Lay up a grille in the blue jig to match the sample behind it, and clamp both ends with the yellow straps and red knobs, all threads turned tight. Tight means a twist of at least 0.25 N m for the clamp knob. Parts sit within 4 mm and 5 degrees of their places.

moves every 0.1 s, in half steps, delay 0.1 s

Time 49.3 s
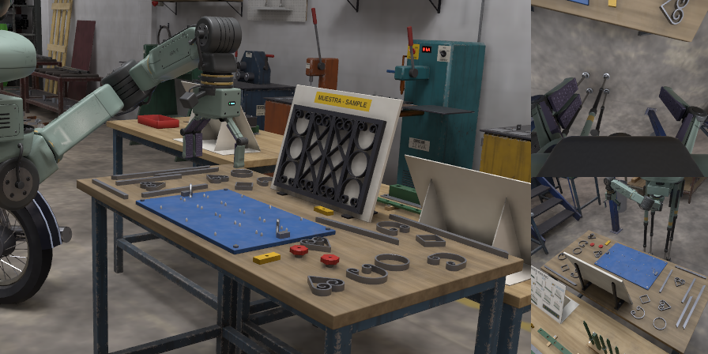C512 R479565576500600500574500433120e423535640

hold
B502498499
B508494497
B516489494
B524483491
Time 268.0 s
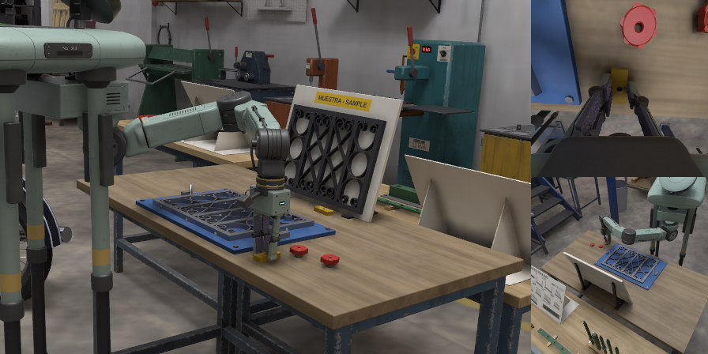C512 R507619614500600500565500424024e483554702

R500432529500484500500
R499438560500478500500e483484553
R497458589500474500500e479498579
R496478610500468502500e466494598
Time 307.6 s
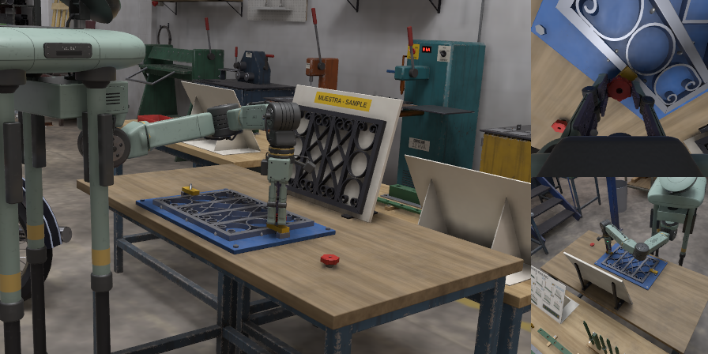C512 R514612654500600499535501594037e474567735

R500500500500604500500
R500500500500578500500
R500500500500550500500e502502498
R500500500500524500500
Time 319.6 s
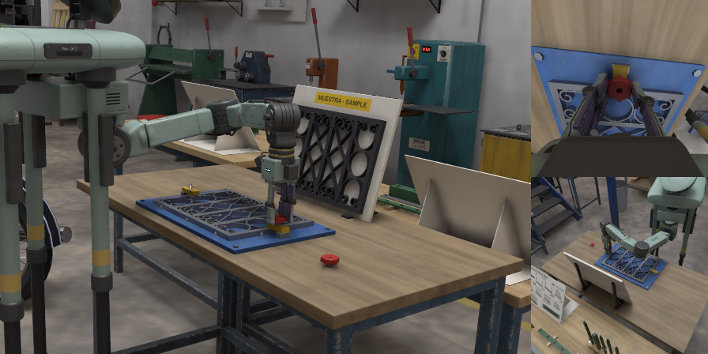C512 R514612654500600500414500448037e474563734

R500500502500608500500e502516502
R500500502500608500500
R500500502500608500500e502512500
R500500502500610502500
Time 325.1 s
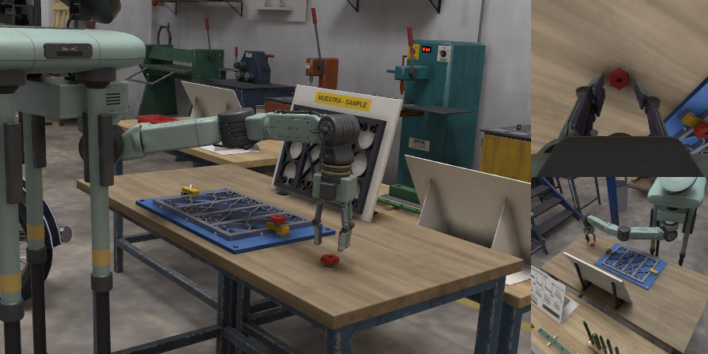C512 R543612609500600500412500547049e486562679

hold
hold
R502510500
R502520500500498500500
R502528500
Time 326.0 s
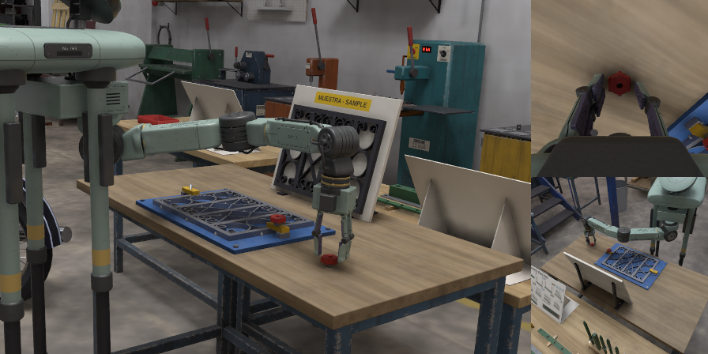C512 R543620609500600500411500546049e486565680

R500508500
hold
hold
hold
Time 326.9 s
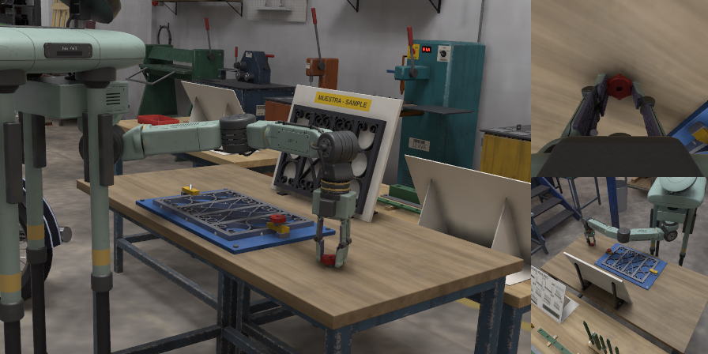C512 R543622609500600500411500546038e487566680

hold
hold
hold
R500482500
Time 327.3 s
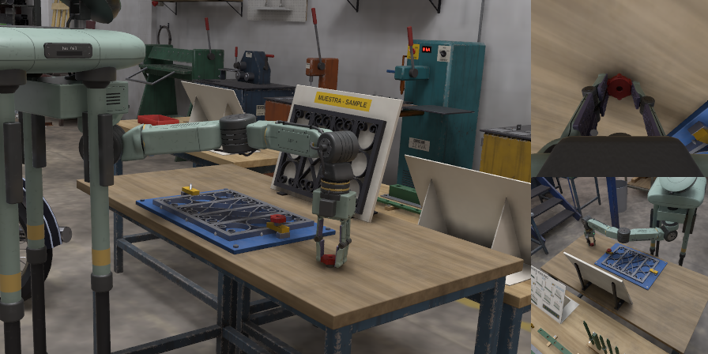C512 R543621609500600500411500546037e487566680

R498460502500496500500
R494438511500478500500
R486430530500458500500e494458530
R474440559500440500500e491454572
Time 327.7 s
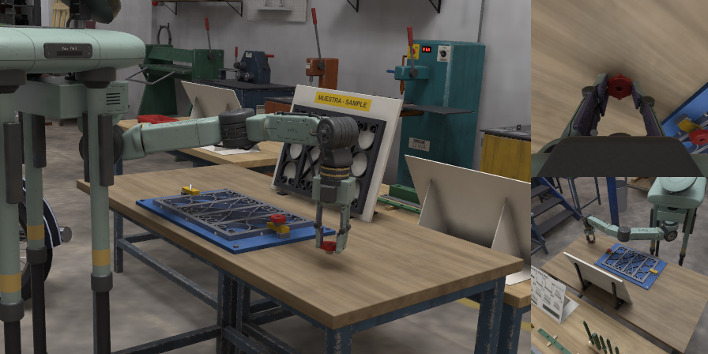C512 R542610612501600500405501531037e486560683

R460460587500430500500
R451480601500422502500
R446494608499416504500e474476621
R444500609498412502500e463474619
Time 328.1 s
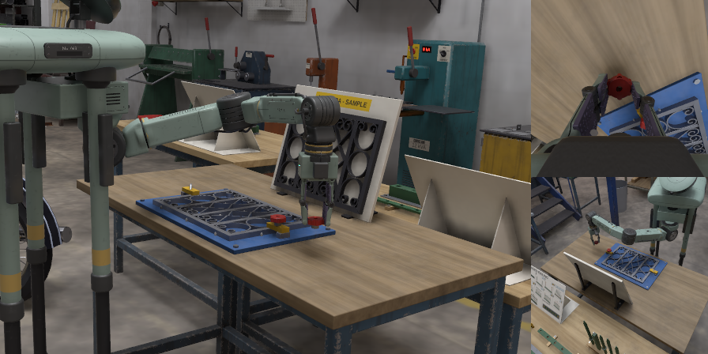C512 R532604633501600500403501474037e482553708

R441502605500412502500e455476610
R441500601500410502500e447474602
R442500597501412504500e449494595
R441500595501410504500e447506594
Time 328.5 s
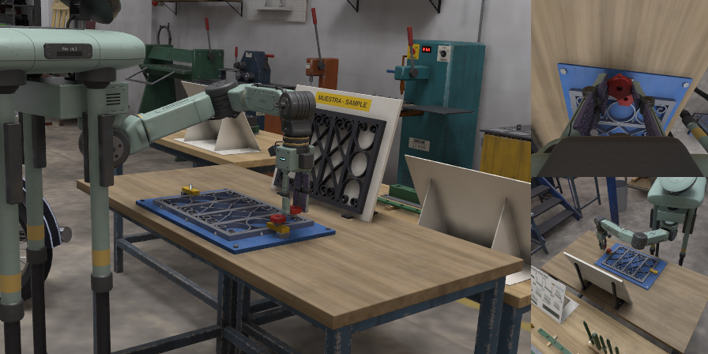C512 R519604655501600500440501420037e471549731

R443502593498412502500e437494586
R440502589500412502500e430492581
R438500588500412502500e431510579
R438500588500412502500
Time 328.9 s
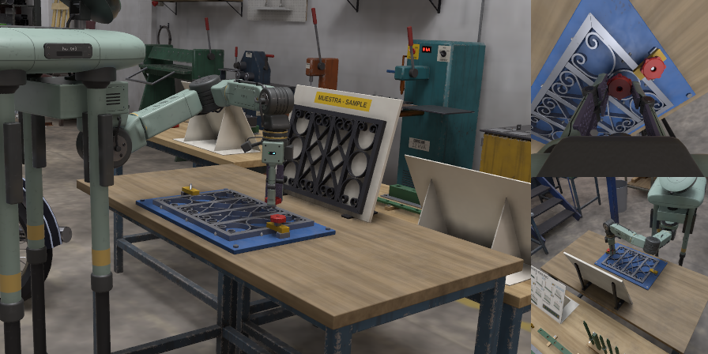C512 R507604674501600500502500400037e457549750

R438500588500412502500
R435500586500412502500
R433500585500412502500e405510560
R431502585500412502500
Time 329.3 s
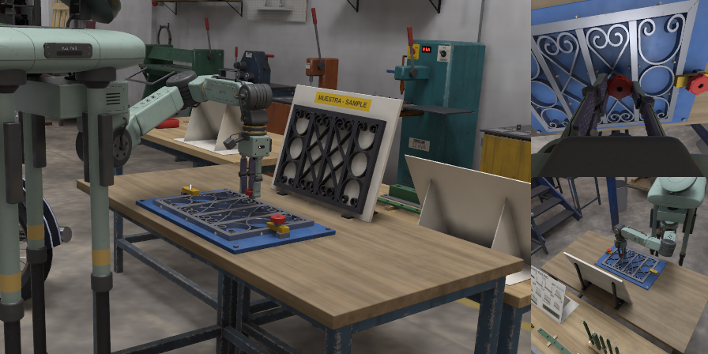C512 R493604693501600500563500422037e436548764

R429502587500412502500
R425500586500412500500
R421500585500412500500
R419500586500414502500e357484511
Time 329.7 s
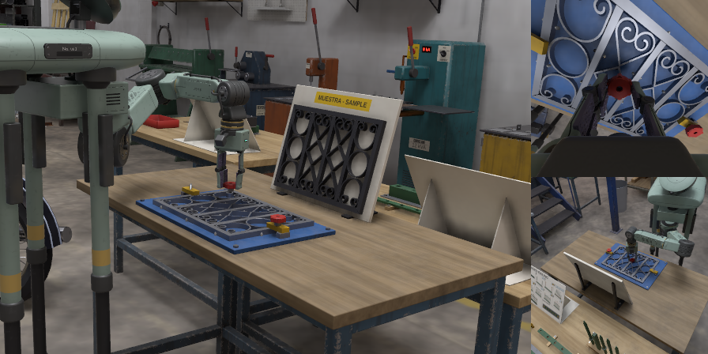C512 R476604712501600500598499478037e408547772

R417500588498414502500e352488498
R411500589500414502500e347492485
R410500585500420502500e355498473
R422502573500434502500e376502468
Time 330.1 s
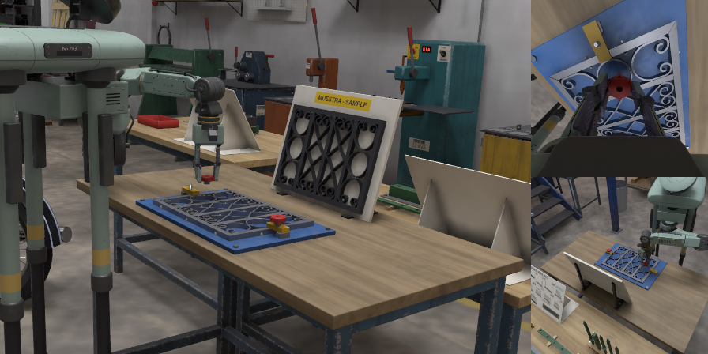C512 R458604731500600500592500540037e376546770

R440506554500452502500
R468510530500474502500
R489510513500490500500
hold
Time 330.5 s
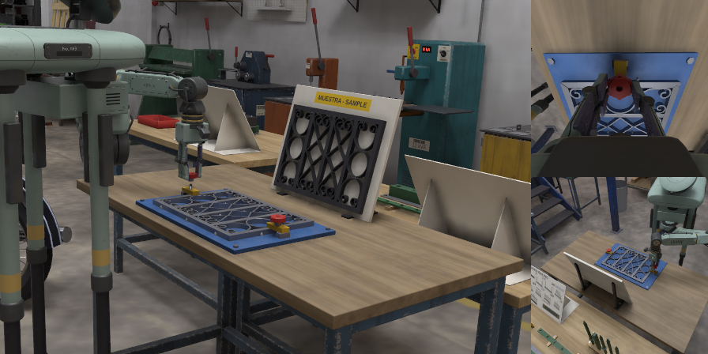C512 R449606739500600499580500560037e363547766

hold
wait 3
R502502500
R502506498
R502508498
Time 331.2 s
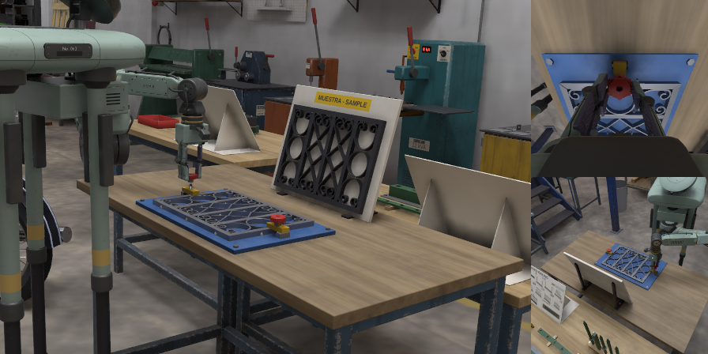C512 R450607739500600499580500560037e363547766

R502508500
R500510500
R500510500
R500510500
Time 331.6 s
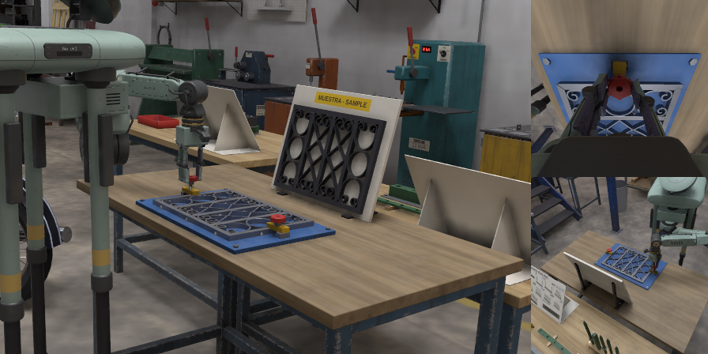C512 R450609739500600499580500560037e364548766

R500508500
R500506500
R500506500
R500506500
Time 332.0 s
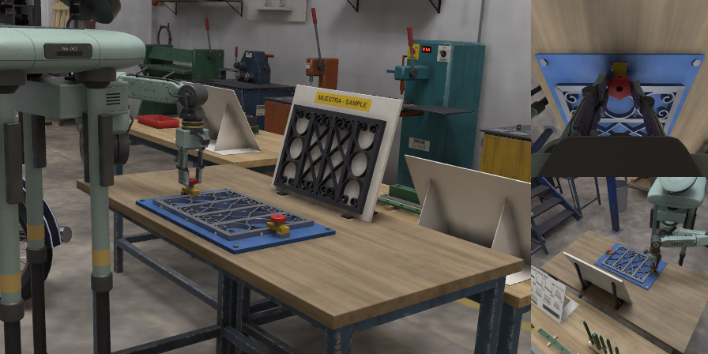C512 R450610739500600499580500560037e364549767

hold
R500500500
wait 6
R500500500500502500500
R500500500500508500500
R500500500500520500500
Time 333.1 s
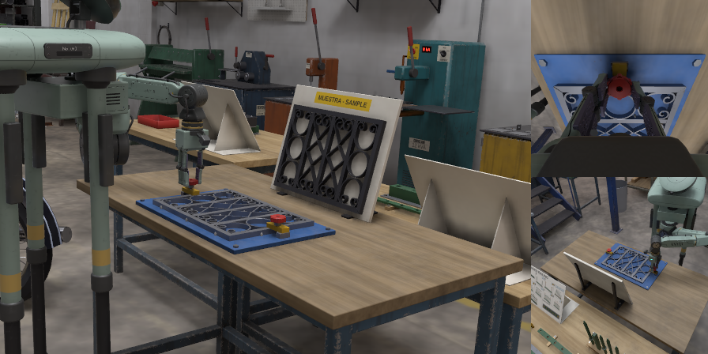C512 R450611739500600500581500559037e364549767

R500500500500536500500
R500500500500566500500
R500500500500594500500
R500500500500604500500e510548518
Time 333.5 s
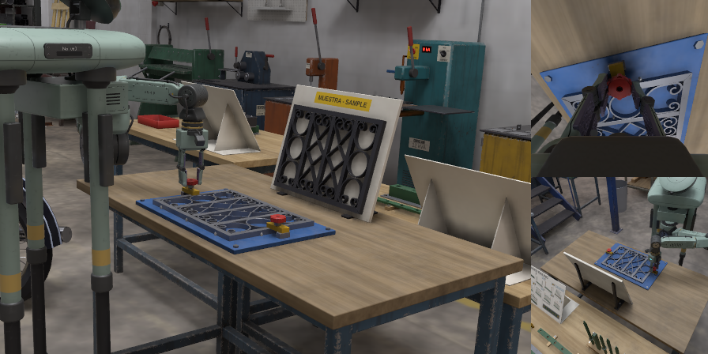C512 R450611739500600500597500525037e365557770

R502500500500608498500
R502500500500608498500e511546514
R502500500500610498500e503514503
R502500500500606498500e500506500
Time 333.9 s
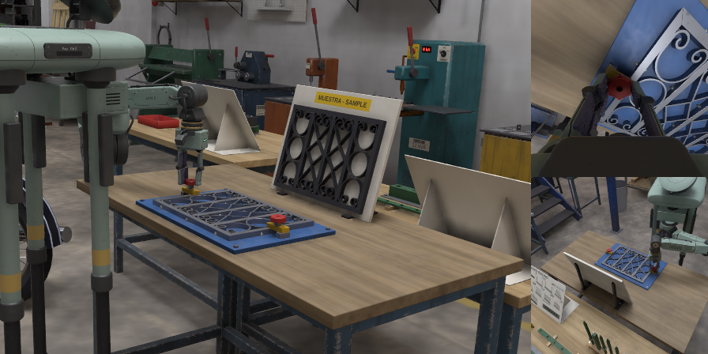C512 R449611739500600500584500446037e367564772

R504500499498606498500e498502500
R504500499498606498500e502506502
R504500499498608498500e498500500
R504500499498608498500e500508502
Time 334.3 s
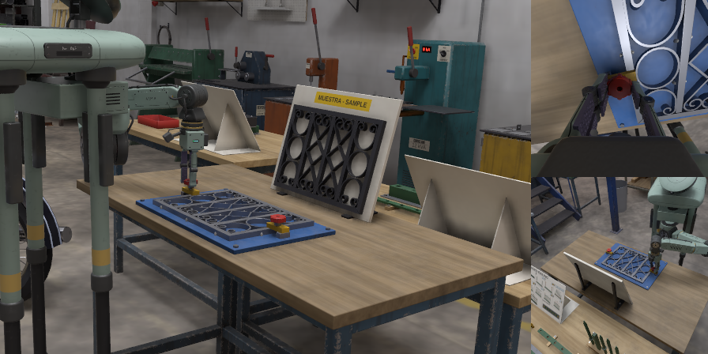C512 R449611739500600500520500402037e367564772

R503500497498608498500e496496499
R503500497498608498500e498502500
R503500497496608499500e502500500
R503500497496608499500e502508502
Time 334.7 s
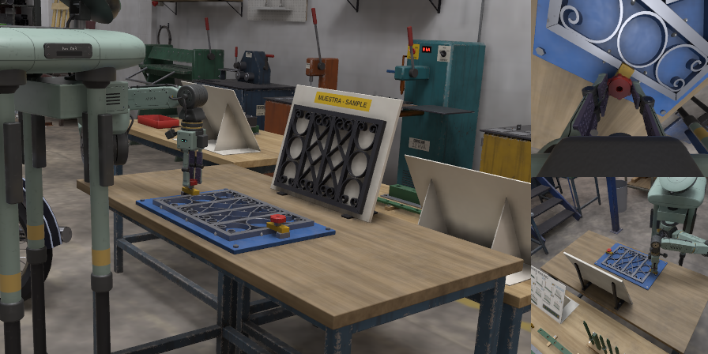C512 R449611739500600501443500418037e367564772

R503500495496608499500e502500500
R503500495496608499500e504506501
R503500495496608501500e500492500
R503500495498608500500e503504503
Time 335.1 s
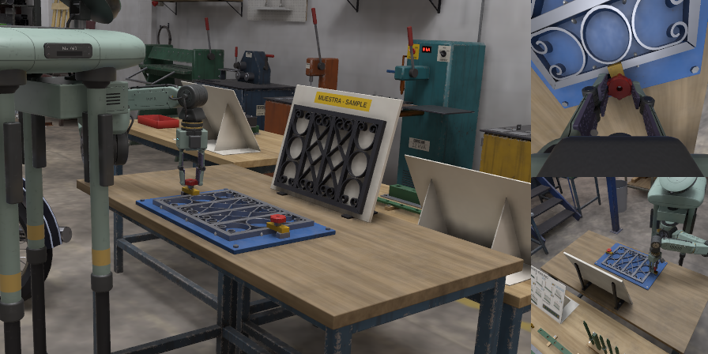C512 R450611739500600500401500485037e367564772

R501500494498608500500e502500502
R501500496498608500500e506500501
R501498494498610500500e500494500
R501498496498608500500e505506503
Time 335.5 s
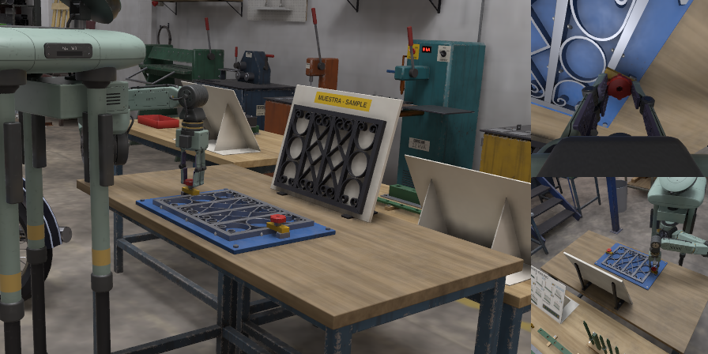C512 R450611739500600500421500562037e367565772

R499498496498608500500e498494498
R499498496498610500500e502500500
R499498496498602500500
R499500496498580500500e512530508
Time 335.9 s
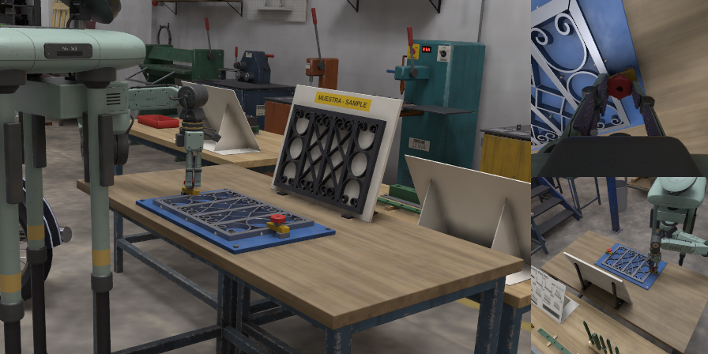C512 R450611739500600500490500600037e368568773

R499500496498550502500
R500500498498524502500
hold
hold
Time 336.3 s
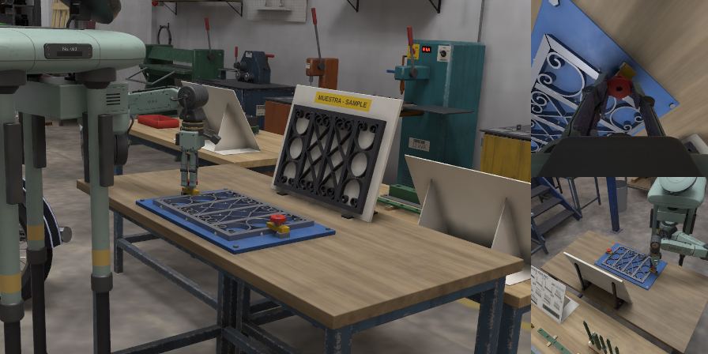C512 R450611739500600500522500597037e369570774

R500500498498496500511
R500500498498492500500
R500500498498480500500
R500500500500464502500
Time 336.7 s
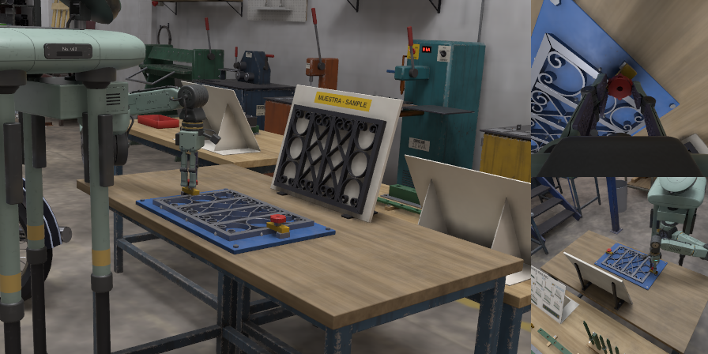C512 R450611738500600500518500598046e369570774

R500500500500434502500e490468494
R500500500500406500500e485452487
R498500500500394500500
R498500500500390500500e484448481
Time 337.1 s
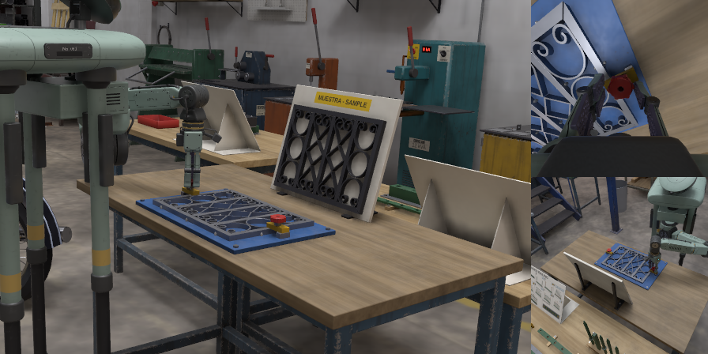C512 R450611739500600500463500593048e367561771

R500498500500392500500
R500498500500392500500e489446478
R500500500500390500500
R500500500500388500500e495476489
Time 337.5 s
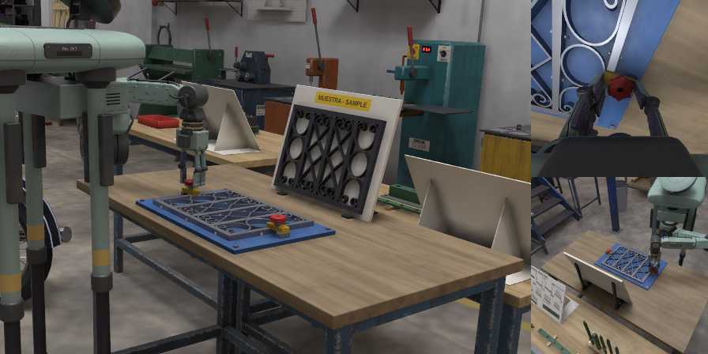C512 R450611739500600499407500537048e364550767

R500500500500390500500e495492495
R500500500500392500500e500502500
R500500500500392500500e500508502
R502500500500390500500e500500500
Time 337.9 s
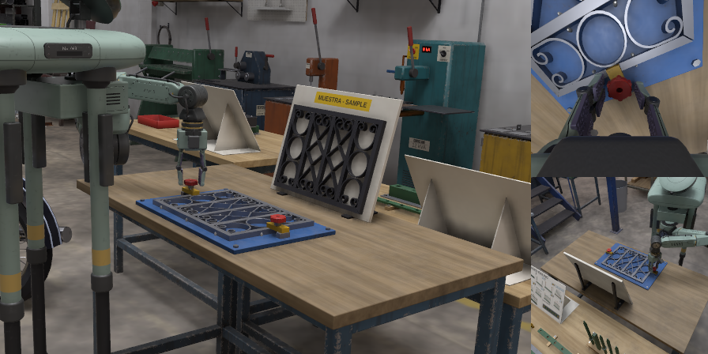C512 R450611738500600499410500457048e364549767

R500500500500392502500e502502502
R500500500500392502500e500494498
R500500500500390500500e502502500
R500500500500392500500e498498498
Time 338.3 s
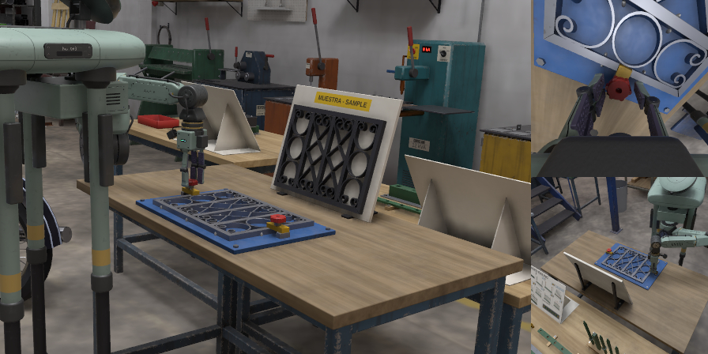C512 R450611739500600499470500405048e364549767

R500500500500390500500e500500500
R500500500500390500500e502506502
R500500500500390500500e500502500
R500500500500390502500e503504503
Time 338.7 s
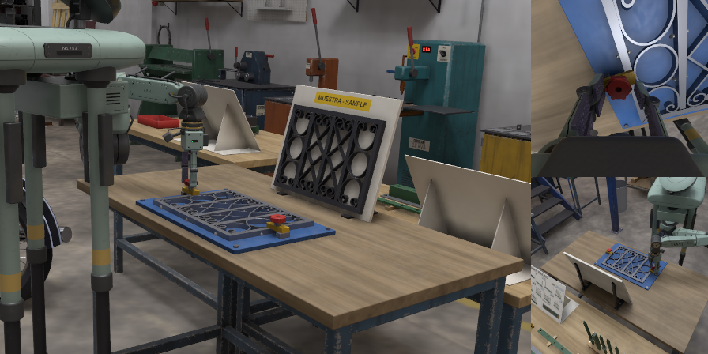C512 R450611738501600500549499413048e363549767

R500500500500390502500e504498501
R500500500500390500500e500500500
R500500500500390500500e500506502
R500500500500394500500e500502500
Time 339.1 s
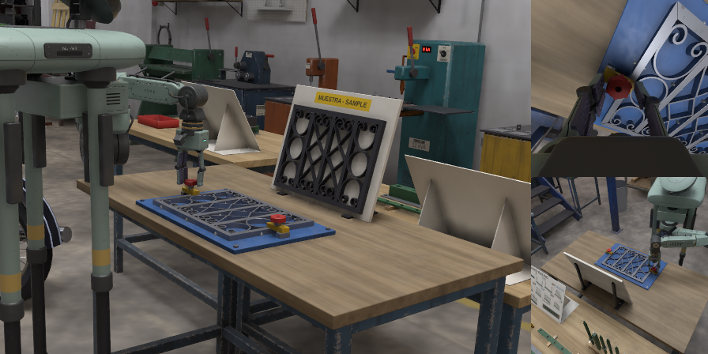C512 R450611738500600500598500478048e364549767

R500500500500422500500
R500500500500450500500
R500500500500476500500
hold
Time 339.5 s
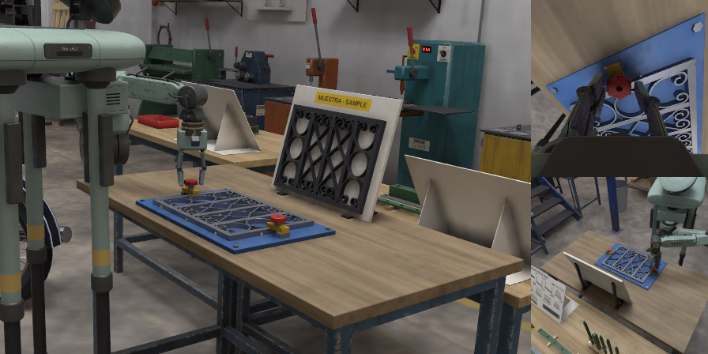C512 R450611738500600500596500528048e364547766

hold
R500500500500504500460
R500500500500508500460
R500500500500520500460
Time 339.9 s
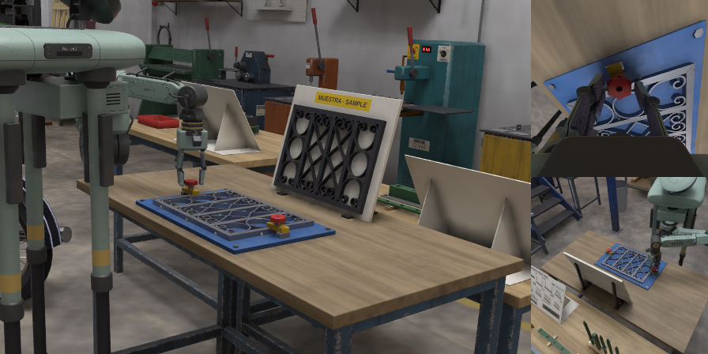C512 R450611739500600500596500528046e364547766

R500500500500536500460
R500500500500568500490
R500500500500596500490
R502500500500606498490e510550518
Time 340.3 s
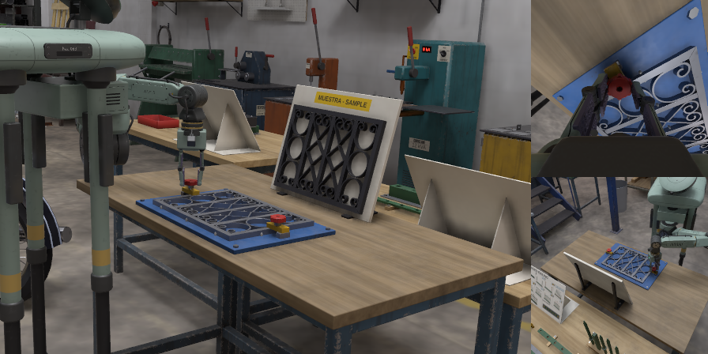C512 R450611739500600500600500490037e365555769

R502500500500610498500
R502500500500610498500
R504500499500610498500e511540512
R504500499498610498500e503512503
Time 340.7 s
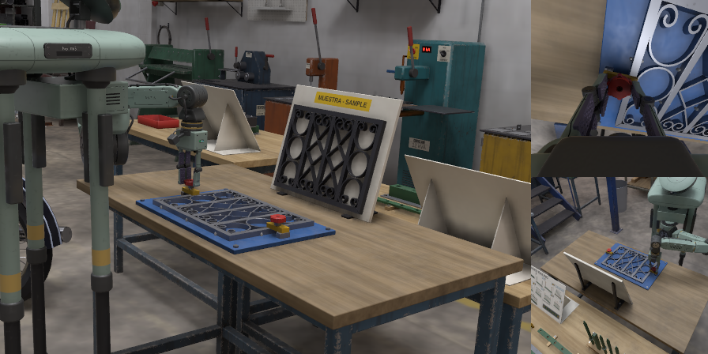C512 R449611739500600500561500421037e367565772

R504500499498610498500e500508502
R504500499498608498500e500502500
R503500497498608498500e502506502
R503500497498610498500e502500500
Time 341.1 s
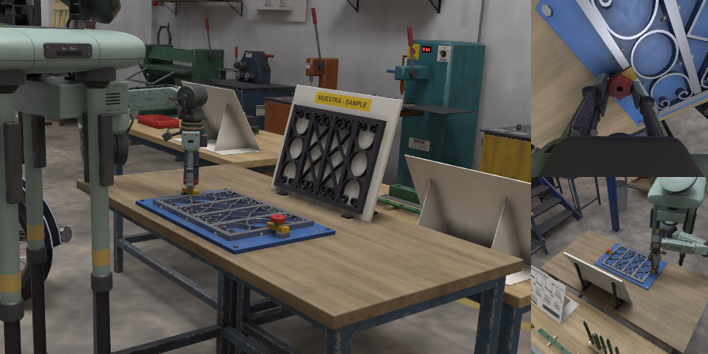C512 R449611739500600500484500401037e367565772

R503500497498610498500e500502500
R503500497498608498500e502496498
R503500495496610501500e507504503
R503500495496610501500e504498501
